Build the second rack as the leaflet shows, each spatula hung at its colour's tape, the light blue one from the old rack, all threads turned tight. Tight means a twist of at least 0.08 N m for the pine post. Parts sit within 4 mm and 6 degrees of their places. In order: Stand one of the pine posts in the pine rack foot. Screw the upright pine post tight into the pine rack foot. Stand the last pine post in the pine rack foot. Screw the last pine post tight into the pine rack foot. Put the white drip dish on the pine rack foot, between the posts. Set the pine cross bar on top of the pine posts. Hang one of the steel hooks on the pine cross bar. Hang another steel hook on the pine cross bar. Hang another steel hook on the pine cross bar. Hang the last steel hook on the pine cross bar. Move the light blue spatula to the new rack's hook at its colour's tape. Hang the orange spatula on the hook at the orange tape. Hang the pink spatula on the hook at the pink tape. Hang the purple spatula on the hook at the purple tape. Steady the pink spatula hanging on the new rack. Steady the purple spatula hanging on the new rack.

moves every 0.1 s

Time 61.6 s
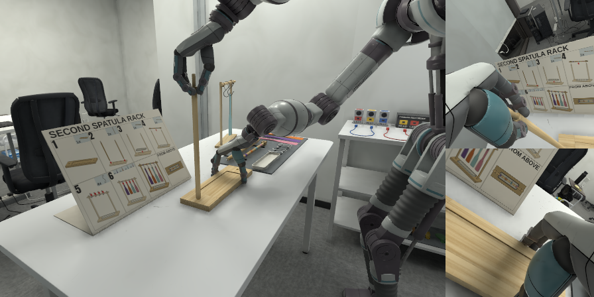C517 R505598478499600500413499549106t521495653i529623656m505621655e614546545 L480513432500600499600500494001t521452652i535427654m508434652e578434344

L499499501502537501500t503484494i497513496e517505485
R500505501 L499500501502534500500t503485495i497512496m500503499
L499500501502531500500
L499502500501530500500t503486495m500502499
R500506500 L499500501501530500500i498511496
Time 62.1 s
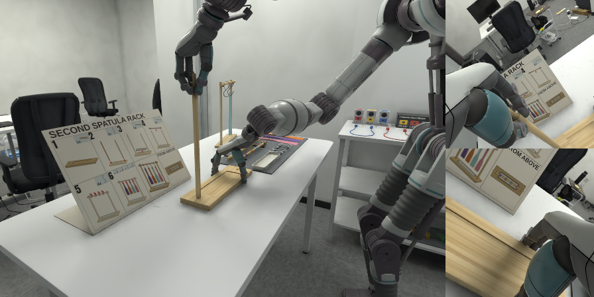C517 R505598479499600500413499549106t521495653i529623656m505621656e614545545 L480513432499600500579501438001t521452652i534427655m508434652e583437339

L499500501501529500500t502487496m500501500
L499500501500529500500
R501505501 L499500501500531499500t502488496
L499500501500534499500
L499501501500536499500i498510497m501500500
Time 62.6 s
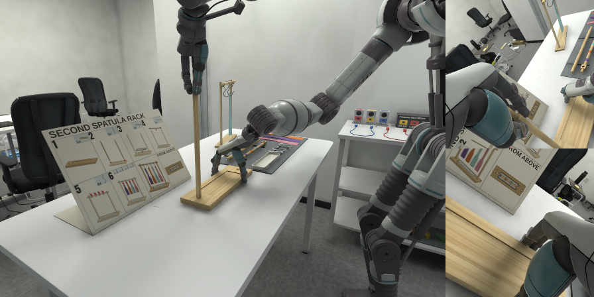C517 R505598479499600500413499549106t520495653i529623656m506621656e614545545 L480513432499600500532500405002t521453652i534427654m508434652e578441343

L499501501500539500500t502489497e475505523
L499500501500544500500
L499500502499548499500t502490497i497509497
L498500502499550499500t502491497i498508497m500499500e462502546
L498501502499552499500t502492497i498507497
